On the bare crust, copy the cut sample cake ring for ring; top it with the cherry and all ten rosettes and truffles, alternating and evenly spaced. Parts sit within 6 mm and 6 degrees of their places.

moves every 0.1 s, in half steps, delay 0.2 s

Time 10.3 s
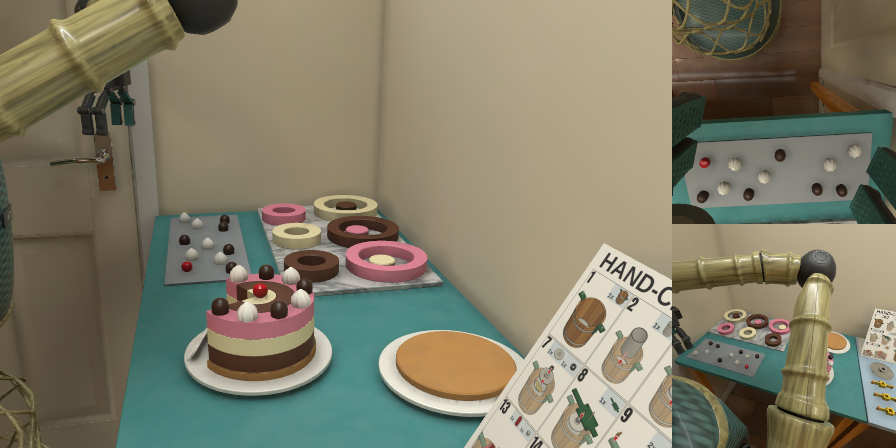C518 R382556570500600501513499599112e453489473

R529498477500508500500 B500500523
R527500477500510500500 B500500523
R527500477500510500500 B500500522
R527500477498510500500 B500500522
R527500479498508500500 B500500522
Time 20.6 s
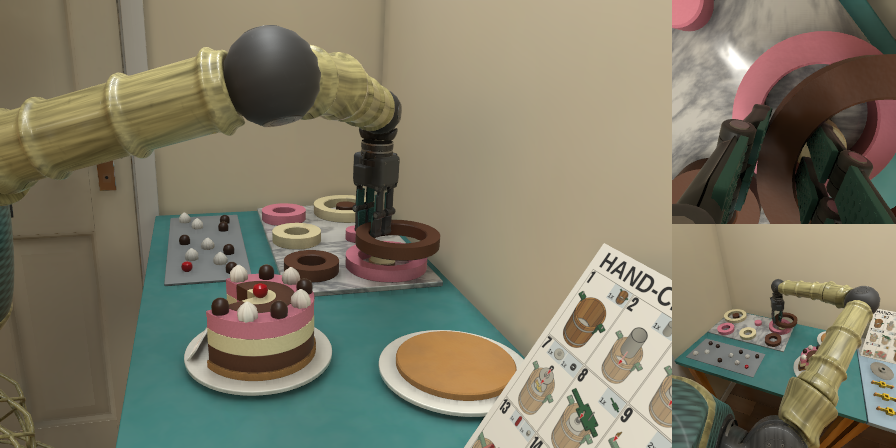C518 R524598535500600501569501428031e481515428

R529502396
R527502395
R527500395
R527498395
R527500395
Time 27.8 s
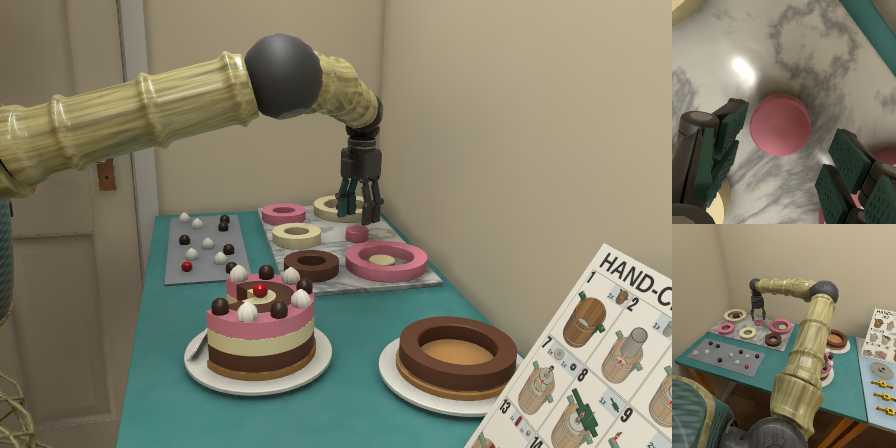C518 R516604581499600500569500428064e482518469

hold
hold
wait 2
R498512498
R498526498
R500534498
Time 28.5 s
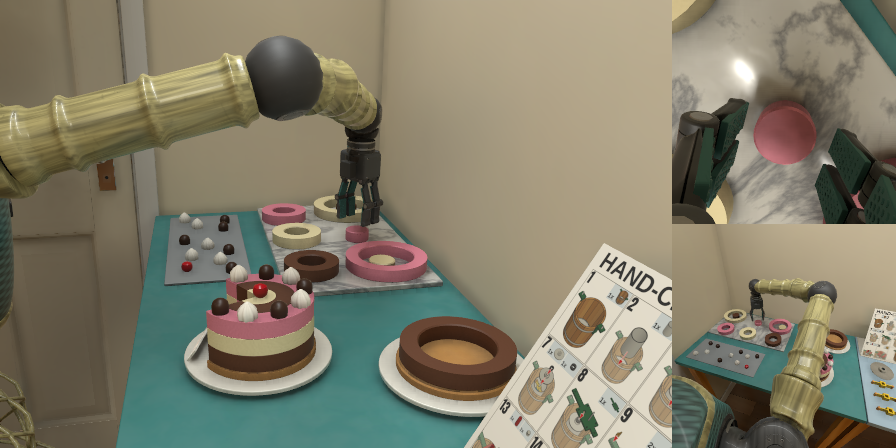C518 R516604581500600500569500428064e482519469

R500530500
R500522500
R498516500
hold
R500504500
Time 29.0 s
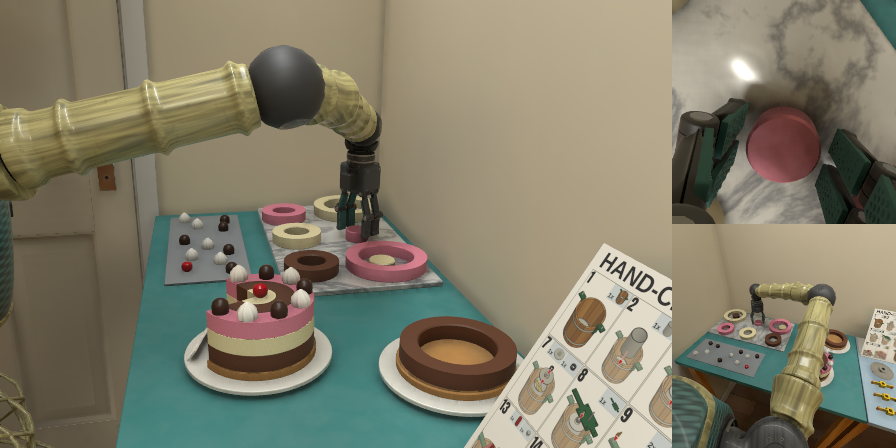C518 R516612581500600500569500428064e483522470

R500500500500500500482e502508498
hold
hold
R500498500500500498494
hold
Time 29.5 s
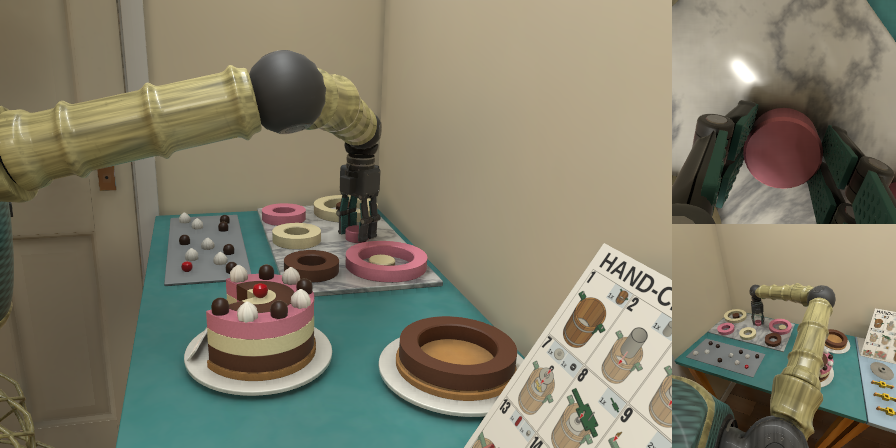C518 R516613581500600500569500428048e483523470

R498498502500500500500
R498496502
R500480498500500500508
R502460492
R506444469
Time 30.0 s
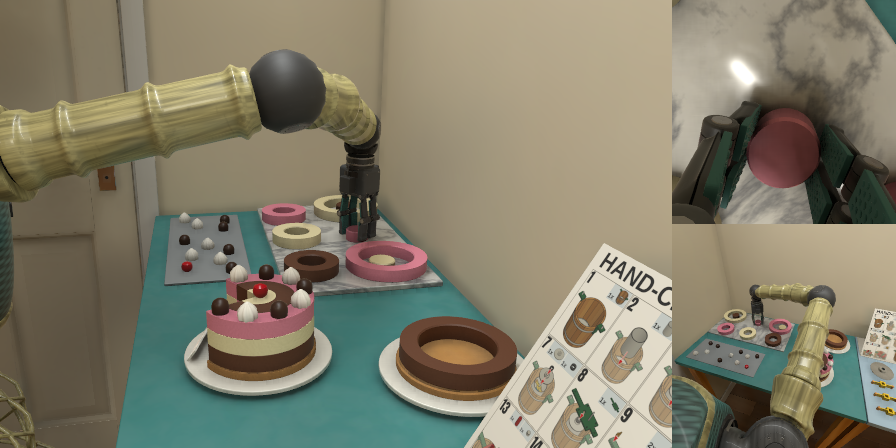C518 R516612581500600500569500428047e483522469

R512442439
R521458412
R524482397
R525496391
R525496391
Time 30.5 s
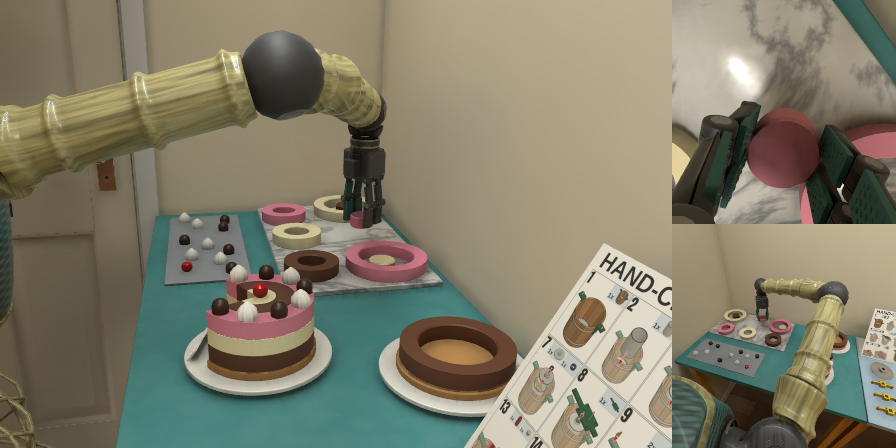C518 R519600566501600501569500428047e483516451

R524496390
R525496391
R525496391
R525496393
R525494393e483518409
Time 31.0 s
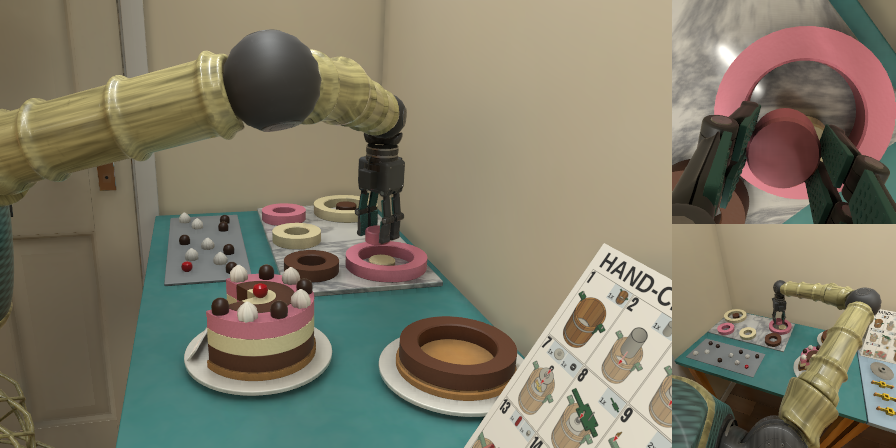C518 R526599536500600501570500428047e481516424

R525494391
R524498390
R523496392
R525494393
R525494395
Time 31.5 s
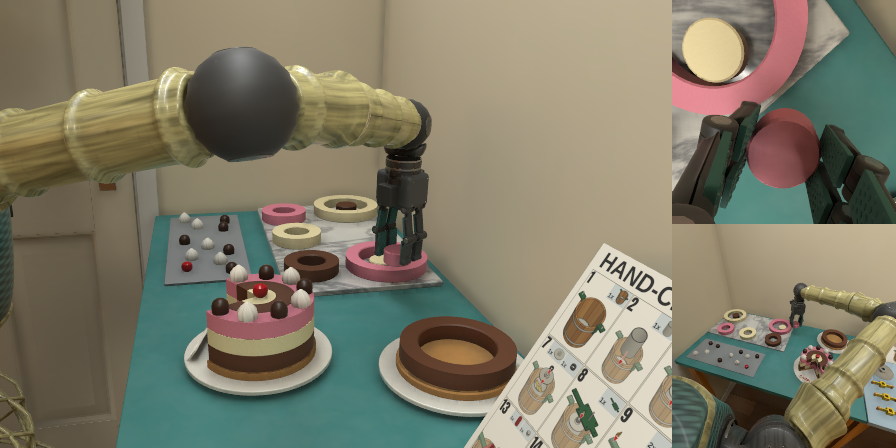C518 R533599506500600501569500428047e475521400

R525494395
R523496392
R524496390
R523494392
R525496395
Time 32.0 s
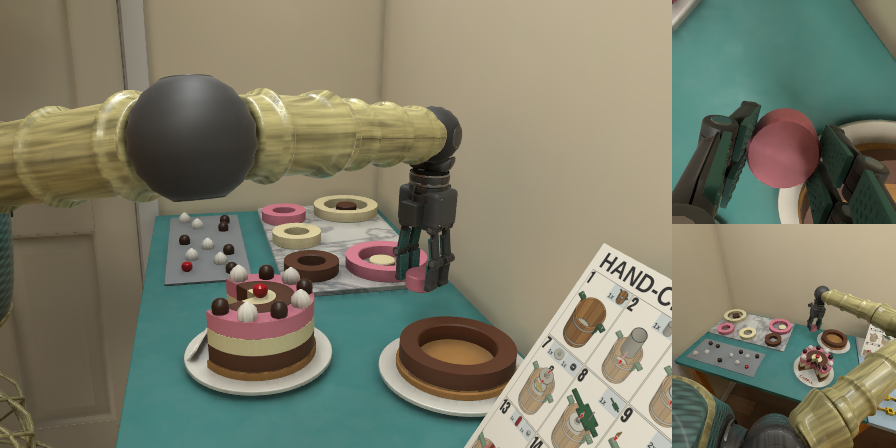C518 R540598476500600500569500428047e466526380

R524498401
R519502414
R515506434
R511512455
R505512474
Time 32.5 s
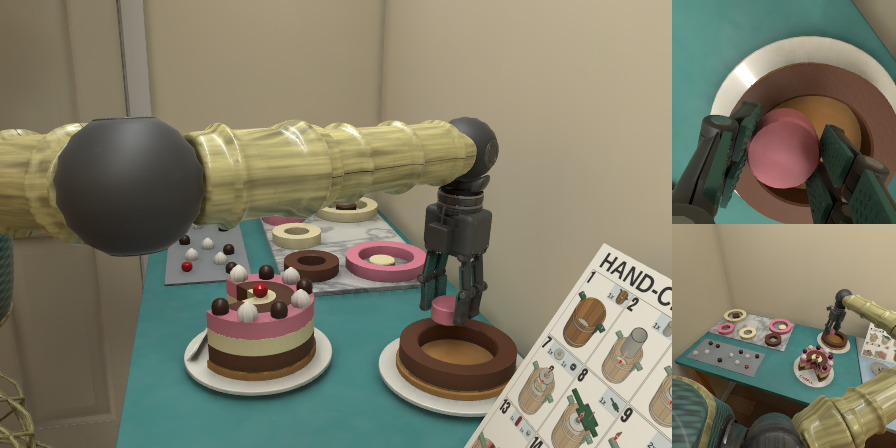C518 R546598449500600500569500428047e458532367

R500506490
R498500500
hold
hold
hold
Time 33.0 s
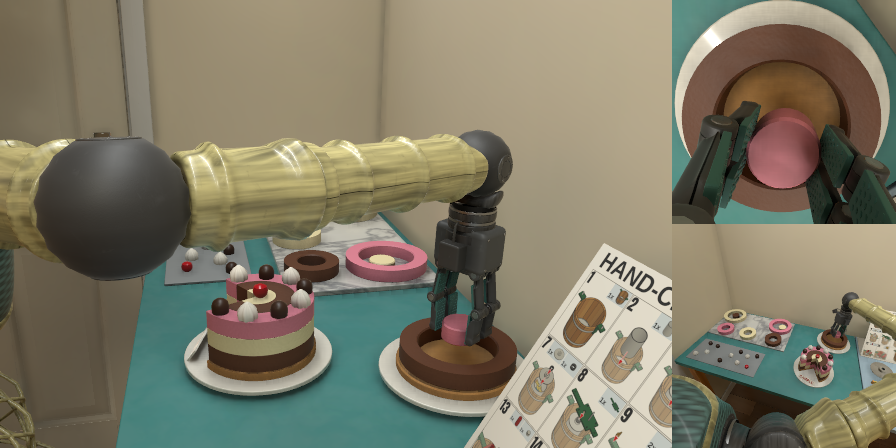C518 R548600443500600500569500428047e457533365

hold
R497498504
R497498504
hold
hold
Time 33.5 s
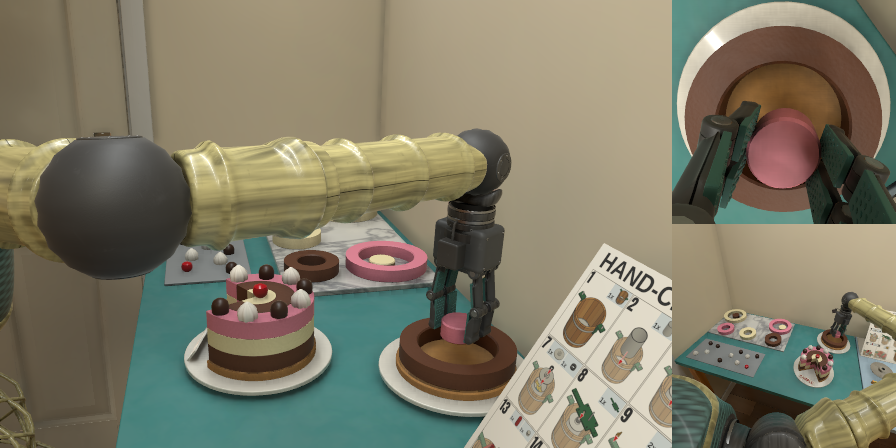C518 R547600444500600500569500428047e457533366

hold
R502516500
R504530501
R502536500e504518501
R500532502e500514498
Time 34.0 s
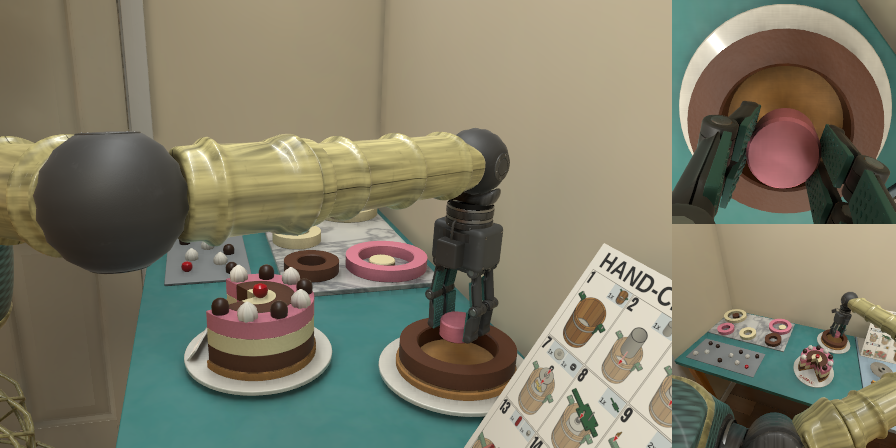C518 R547603444500600500569500428047e457534366

R498526502
R498514502
R498506502
hold
hold
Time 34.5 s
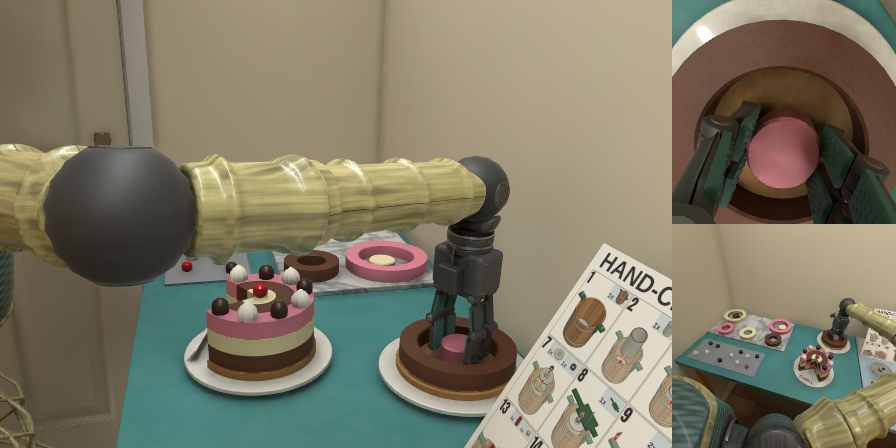C518 R548609444500600500569500428048e458536366

R497500504500500500511
hold
hold
hold
R500488498
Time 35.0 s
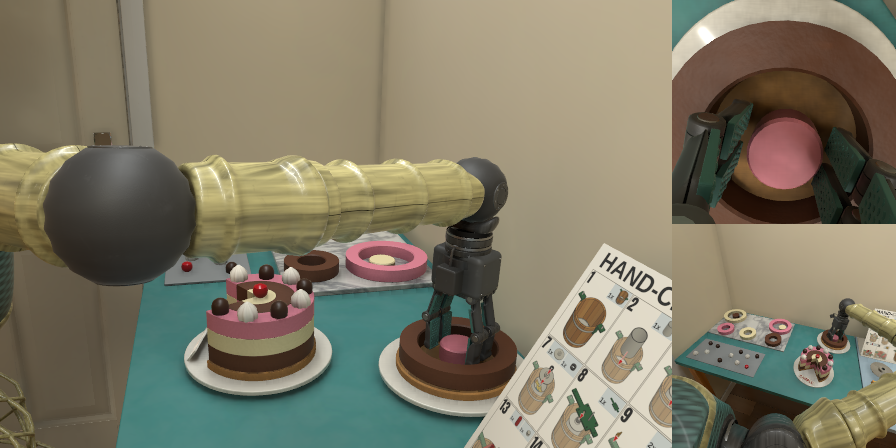C518 R547610445500600500569500428059e458536366

R500472498
R494454511500500500496
R481444535
R468452561
R455478583
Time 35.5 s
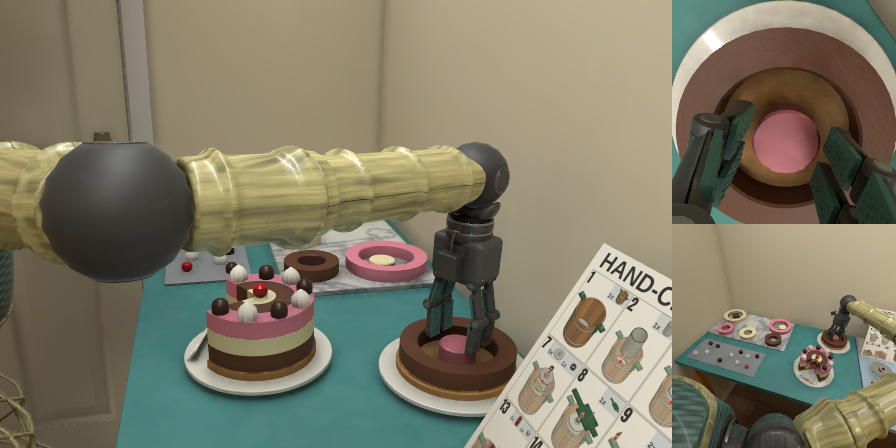C518 R546601447500600500569500428055e458534366

R448494598
R445500601
R446500599
R449500596e523490537
R451500594
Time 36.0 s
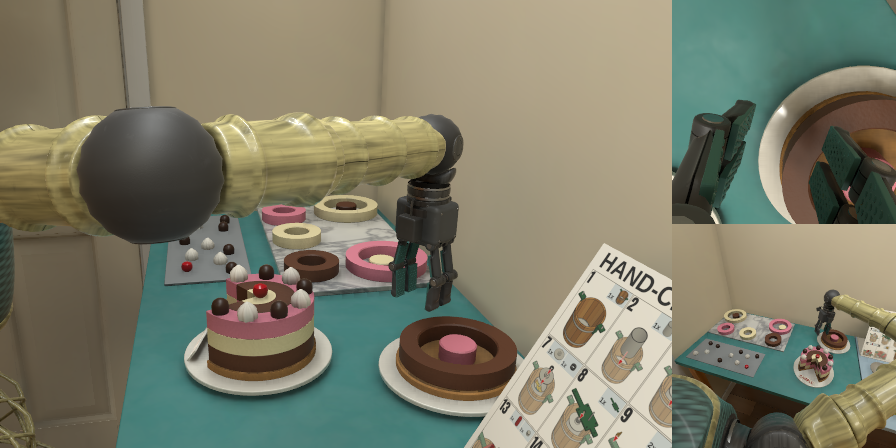C518 R533599472500600499569500428055e463527376

R451504592
R452504590
R451504592
R449500596
R446500597
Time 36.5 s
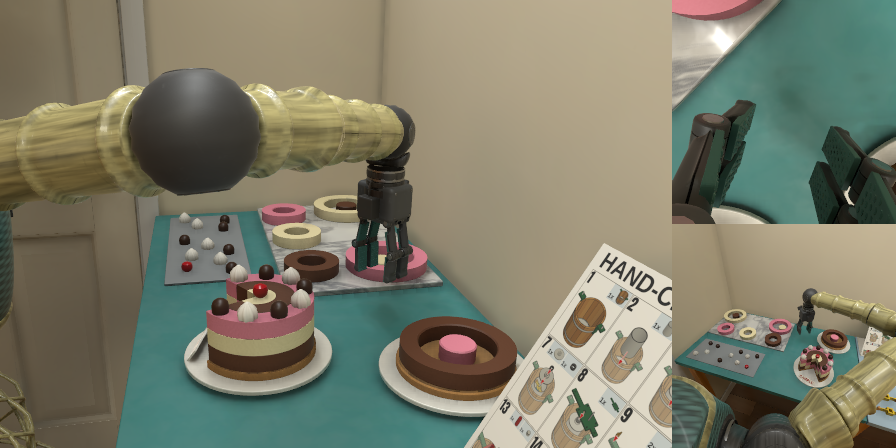C518 R520599498500600500569500428055e470522390

R449500596
R451500594e524484574
R451500596e522486576
R449500596500500500500e519484579
R449500596e517484581
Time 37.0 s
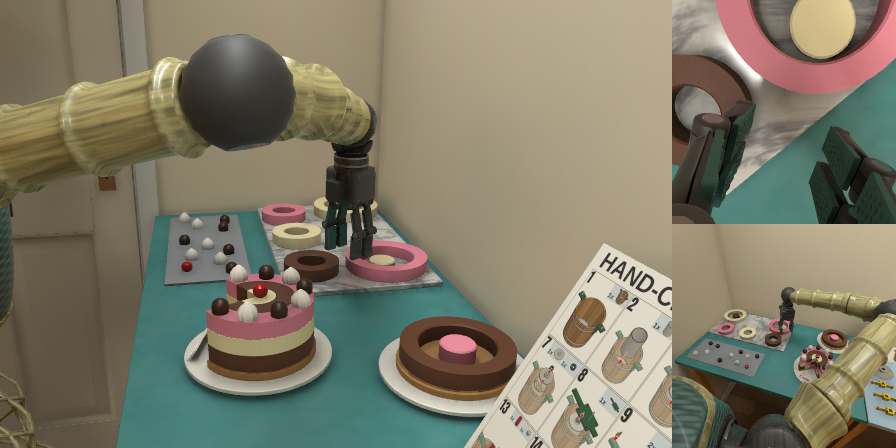C518 R506600524500600500569500428055e477516411

R449500596
R449502596
R449500596
R451500596
R451500594
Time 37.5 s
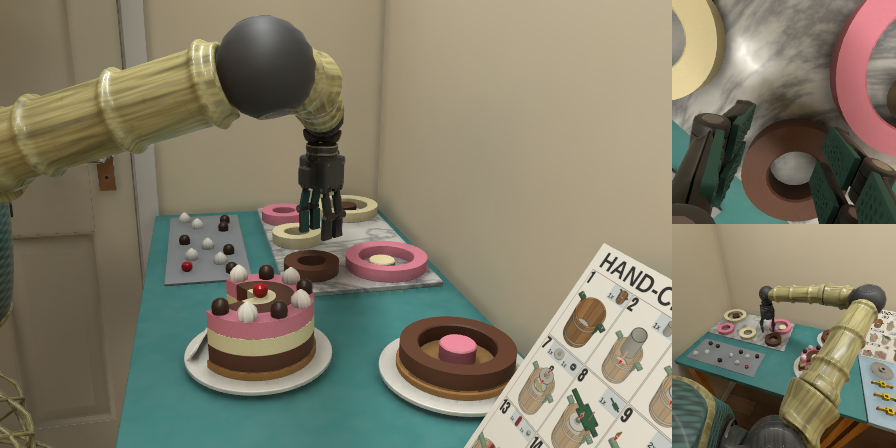C518 R492600550500600499569500428055e481511435

R449502592e501500588
R452502590
R458506581
R464510568
R472514550
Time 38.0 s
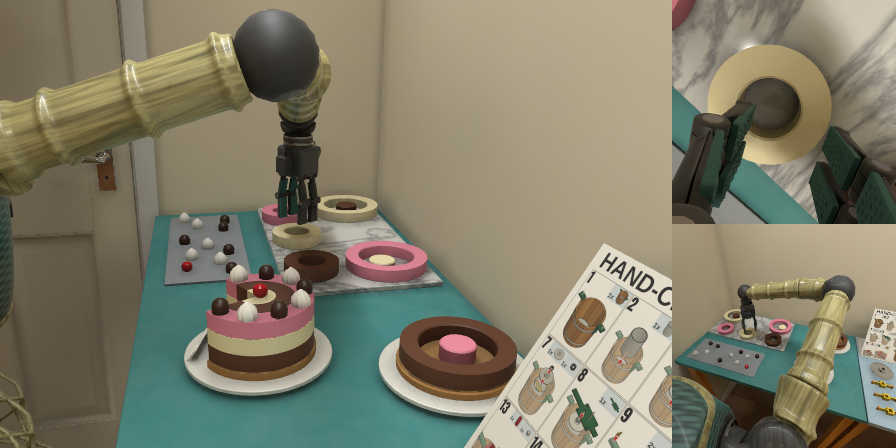C518 R479600575500600500569500428055e480510460

R484514531
R491512515
R497506506
hold
hold
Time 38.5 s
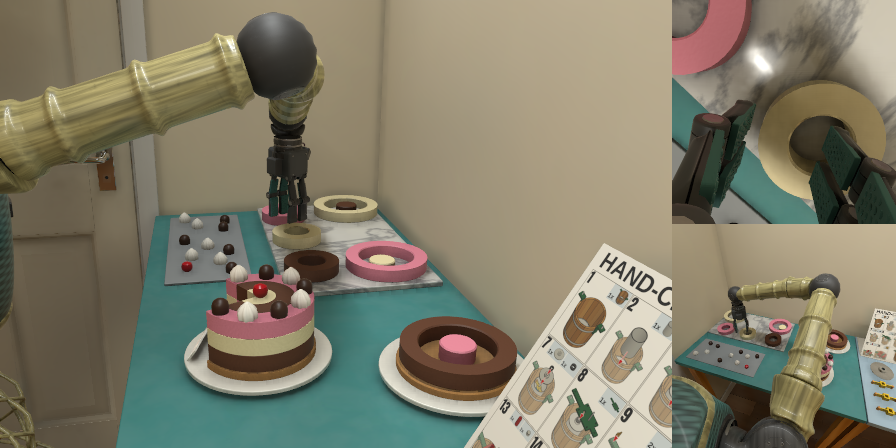C518 R475604583500600500569500428055e480511468

hold
hold
hold
R500500498
R501500496
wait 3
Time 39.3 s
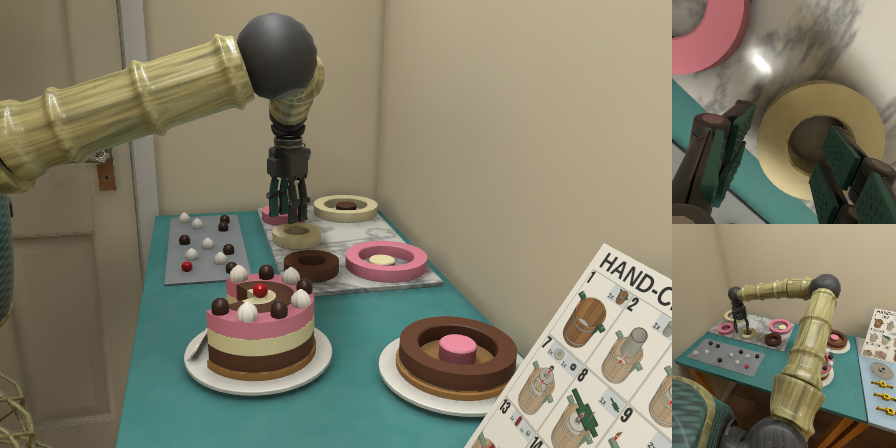C518 R476604582500600500569500428055e480511468

R498510502
R498520502
R498526500
R498524500
R498518500
R498510500
